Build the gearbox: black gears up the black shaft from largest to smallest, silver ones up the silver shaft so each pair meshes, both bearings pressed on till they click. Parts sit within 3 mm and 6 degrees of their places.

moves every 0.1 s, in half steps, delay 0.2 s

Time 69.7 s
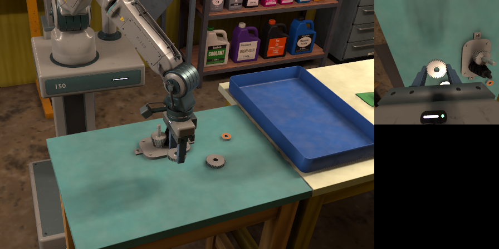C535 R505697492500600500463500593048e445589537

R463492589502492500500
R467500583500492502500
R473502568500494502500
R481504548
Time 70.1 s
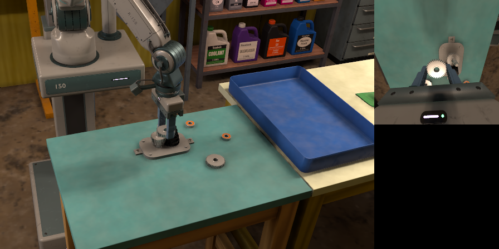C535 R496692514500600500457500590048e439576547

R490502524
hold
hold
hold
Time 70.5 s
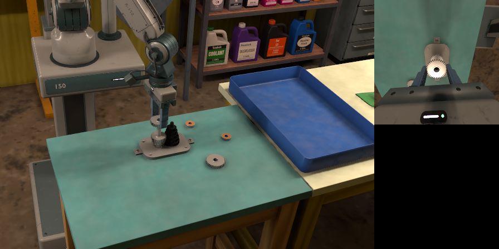C535 R492693525500600500454500589048e438572553

R500504500
R500510500
R500516500
R500518500
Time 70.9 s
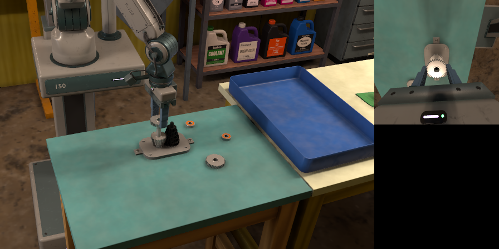C535 R492693525500600500454500589048e438572553

R500518500
R500518500
R500522500
R500526500
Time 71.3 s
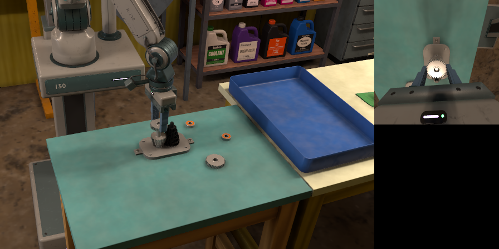C535 R492697525500600500454500589048e439574551

R500528500
R500526500
R500516500
hold
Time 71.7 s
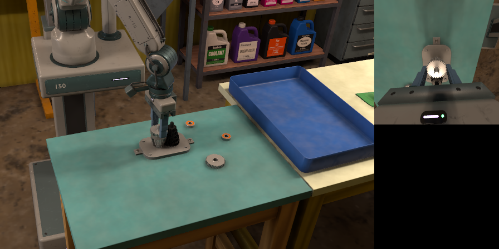C535 R492703525499600500454500589048e442576548

R500502500
hold
R500502500500500500523
hold
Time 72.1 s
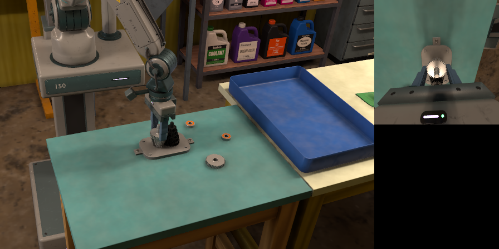C535 R492705525500600500454500589048e443577548

R500502500
hold
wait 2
R500478500
R500452500
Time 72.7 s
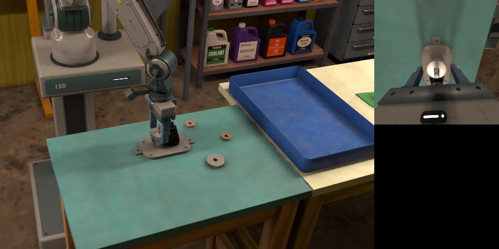C535 R492705525499600500454500589071e443578547

R504426498
R516416494
R548442485
R578480475
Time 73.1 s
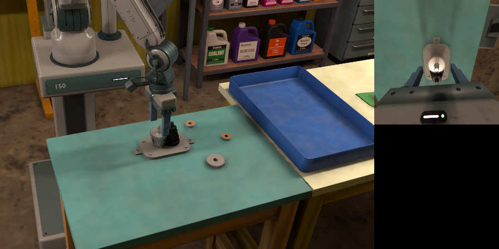C535 R492696525500600500454500589071e439573551

R595518470
R595540470
R590552472
R586560471
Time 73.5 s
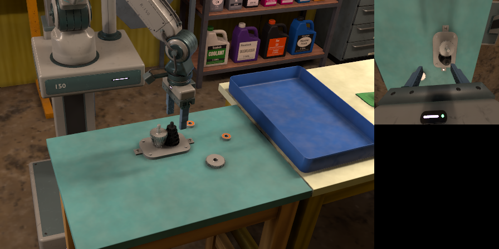C535 R504689521499600500454500589071e445577550

R580564473
R574560475
R556550481
R538536487
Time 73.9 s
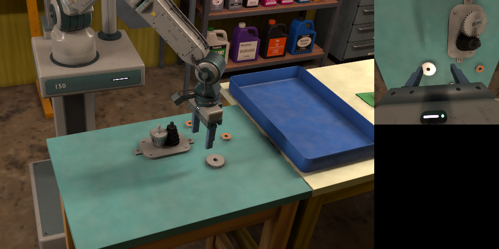C535 R526702514499600500454499589071e460593542

R520518494
R506506498
hold
hold
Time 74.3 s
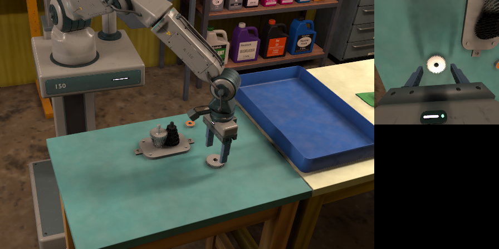C535 R534709511499600500454500589071e468603540

hold
R500500500
R500508500
R500524500
R502534500e502524488
